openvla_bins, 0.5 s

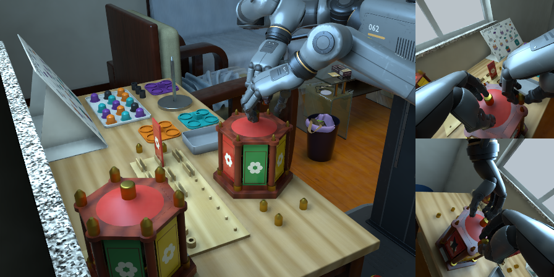R 149 -105 1082, -3 91 42, -60 32 -73, 7, tips 17 37 122, 25 61 124, 6 60 125, -13 57 121. L 135 -71 1008, -1 66 75, 100 -4 4, 40, tips 16 -18 124, 26 -73 124, 6 -76 125, -15 -76 121. Base. Camera 627, -3 -88 -48

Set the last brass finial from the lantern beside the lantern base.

51 127 140 128 128 128 0 129 131 126 128 126 127 128 126 127 128 128 128 125 111 119 122 128 129 116 128 128 128 128 128 128 128 128 128 128 128 128 128 128 128
